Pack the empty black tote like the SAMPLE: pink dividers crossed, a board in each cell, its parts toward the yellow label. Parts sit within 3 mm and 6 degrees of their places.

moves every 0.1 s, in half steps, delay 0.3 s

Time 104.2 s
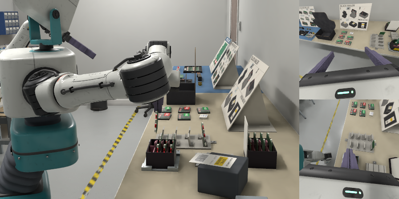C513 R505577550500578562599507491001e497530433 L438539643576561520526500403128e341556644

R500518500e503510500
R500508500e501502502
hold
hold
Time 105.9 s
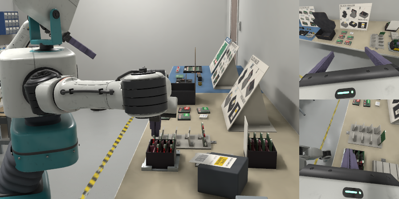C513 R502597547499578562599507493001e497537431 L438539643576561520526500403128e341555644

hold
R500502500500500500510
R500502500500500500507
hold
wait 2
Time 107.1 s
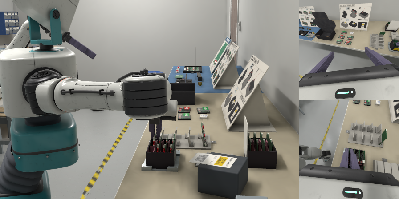C513 R502599547499578562599507493007e497538431 L438539643576561520526500403128e341555644

R517452507496500498500e506470515
R542466522488502494500e523462543
R567486536481502491500e538468571
R581498546478502489500e541468589
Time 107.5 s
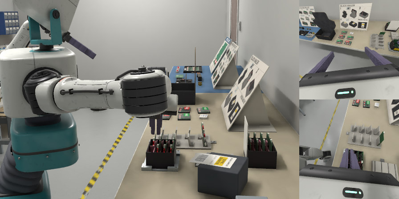C513 R503593548499578562600507493014e497536431 L438539643576561520526500403128e341555644

R589500550476504487500e536466599
R595500551475504486500
R593500549475506486500
R587500546478506486500
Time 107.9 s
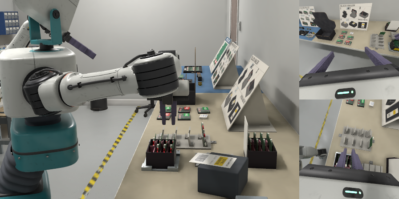C513 R514588553503584554600501492020e503529445 L438539643576561520526500403128e341555644

R575502540481506487500
R550510526487504489500
R525516512494502495500
R511518502
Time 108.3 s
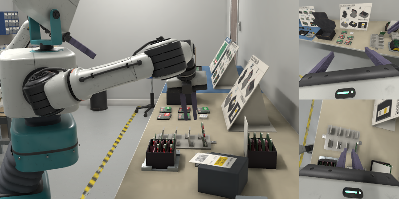C513 R536588566514593535599489489020e509524469 L438539643576561520526500403128e341555644

R504514499
R500508500
hold
hold
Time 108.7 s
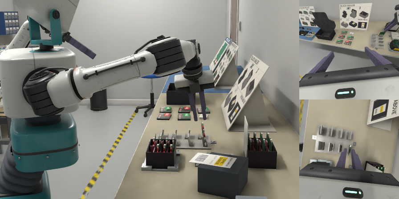C513 R542591569518594529598485488020e509524478 L438539643576561520526500403128e341555644

R502506499
R503512500
R504522499
R504528499
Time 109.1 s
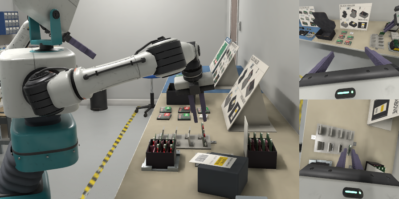C513 R543592569519594529598484488020e509525478 L438539643576561520526500403128e341556644

R504524499
R503514500
hold
hold
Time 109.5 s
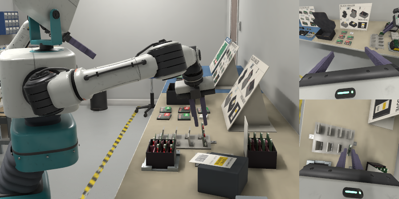C513 R543597569518594529598484488020e510527478 L438539643576561520526500403128e341556644

R500500500500500500480
hold
hold
hold
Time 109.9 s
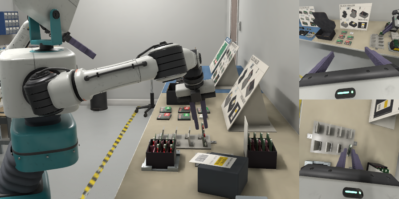C513 R544598569519594529598484488020e510528478 L438539643576561520526500403128e341556644

hold
hold
R497488500
R496472501
R491446501e492468499
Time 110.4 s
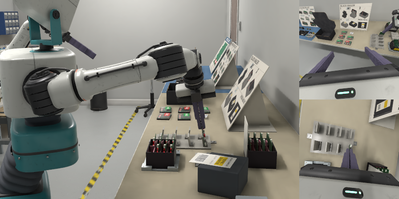C513 R544598569519594529598484488001e510528478 L438539643576561520526500403128e341556644

R488426501
R486422500
R487432499500506500500
R490458490500524500500
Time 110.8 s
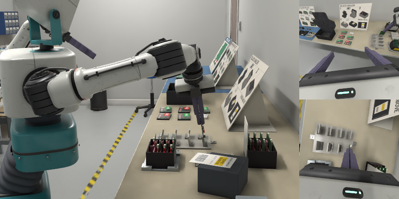C513 R543592569519594529598484488001e509524478 L439539643576561520526500403128e341555644

R489484481500542503500
R488496472500558503500
R485498469501568502500
R484500467501572502500
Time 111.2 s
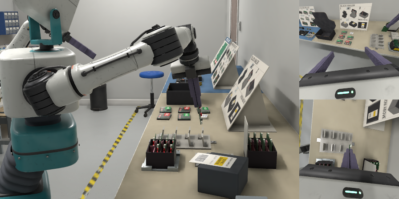C513 R540578569521594528597484480001e507517477 L438539643576561520526500403128e341555644

R484500467501574502500e482466515
R481500467501574502500
R479500466501574502500
R479500466501574502500
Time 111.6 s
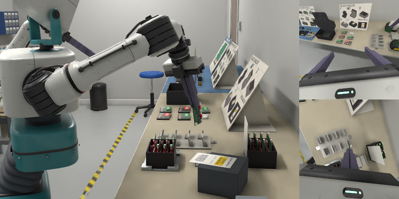C513 R537577563529594517580486442001e504511477 L438539643576561520526500403128e341555644

R477500467501572502500
R472500468501572502500
R470500468500574500500
R468500469502574499500
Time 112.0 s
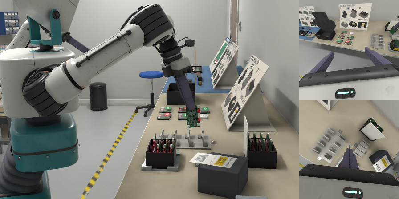C513 R533577554533594498530488406001e500505482 L438539643576561520526500403128e341555644

R466500470502574499500e486482515
R464500469500572500500e486482512
R459500470502572499500
R456500470502574499500
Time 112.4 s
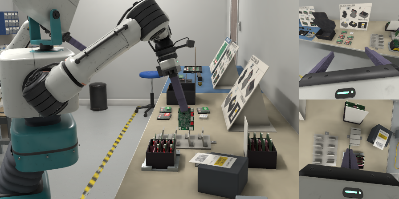C513 R526577547528594482475489404001e498502486 L438539643576561520526500403128e341555644

R456500470502574499500
R455500471500572500500
R454500469500572500500
R452500470502574499500
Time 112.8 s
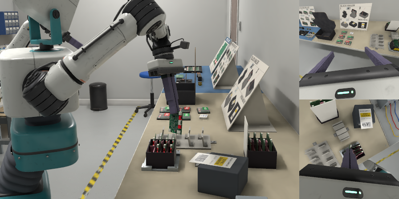C513 R517577541515595471428491432001e495498487 L438539643576561520526500403128e341555644

R453500472500570497500
R459502477500560500500e475472486
R468506483500546500500e452452505
R481518491500526500500e462464515
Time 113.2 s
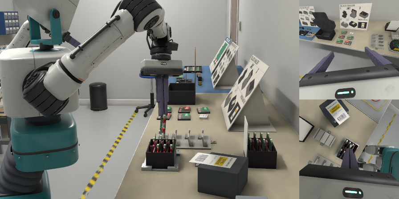C513 R507577534499595469402492480001e494495483 L438539643576561520526500403128e341555644

R493530497500510500500e487488516
R499530498e499500513
R502520499
R500510500
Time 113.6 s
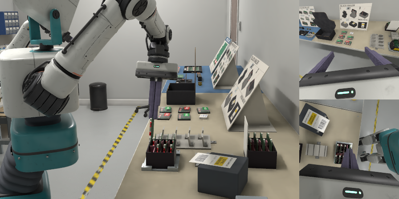C513 R500579530489595471401493514001e486488483 L438539643576561520526500403128e341555644

hold
hold
hold
R500504500
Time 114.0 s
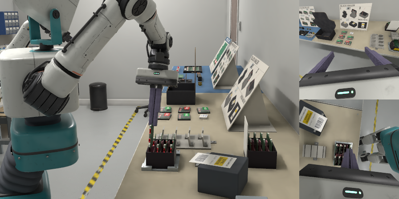C513 R500584530488595471402493516001e487488485 L438539643576561520526500403128e341555644

R502510499
R500524497e503504510
R500534500e502504516
R498538501e503508518
R500538500e504508517
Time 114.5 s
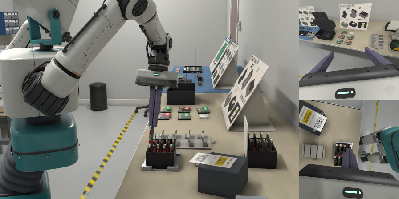C513 R500585530488595471402493516001e487489485 L438539643576561520526500403128e341555644

R500538500e507510517
R500536500e507510517
R500526500e504506512
R500516500
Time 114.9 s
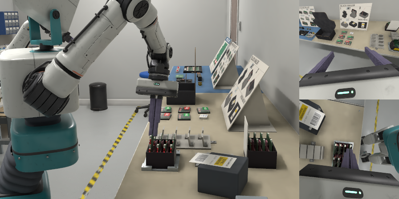C513 R500592530488595471402493516001e488490489 L438539643576561520526500403128e341555644

hold
hold
R502502499500500500510
R502502499500500500507
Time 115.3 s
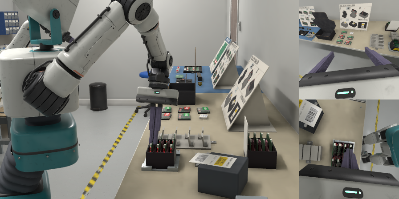C513 R500599530488595471402493516001e489492491 L438539643576561520526500403128e341555644

hold
hold
hold
hold
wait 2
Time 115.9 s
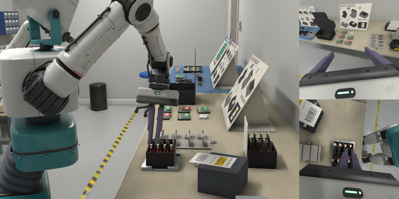C513 R500600530488595471402493516006e489492491 L438539643576561520526500403128e341555644

R500488500
R501472502500500500540
R504446502500500500540
R508426504500500500540
R517414517500500500540
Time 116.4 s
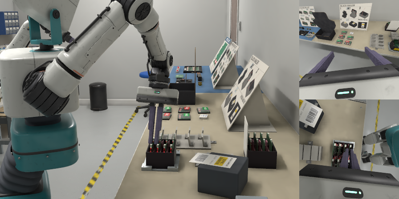C513 R500598530488595471402493516007e489491491 L438539643576561520526500403128e341555644

R528410532500500500540
R530412540498500501540
R527418538498500501540
R516442523498500501540
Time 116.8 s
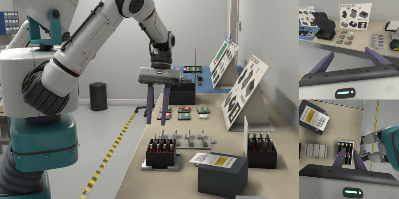C513 R502584531489595471402493516034e485487488 L438539643576561520526500403128e341555644

R507466507500500500523
R503486500
hold
hold
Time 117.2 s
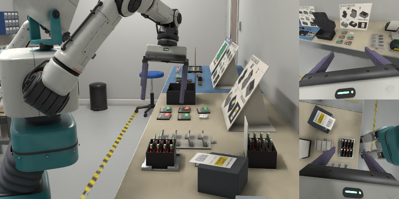C513 R508566539488595471402493516115e483487492 L438539643576561520526500403128e341555644

hold
hold
hold
hold
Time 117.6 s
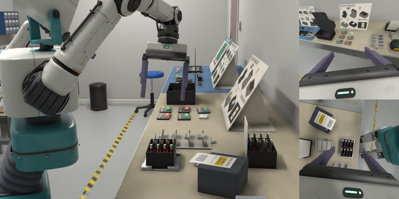C513 R508565539488595471402493516115e483486492 L438539643576561520526500403128e341555644

hold
hold
hold
hold
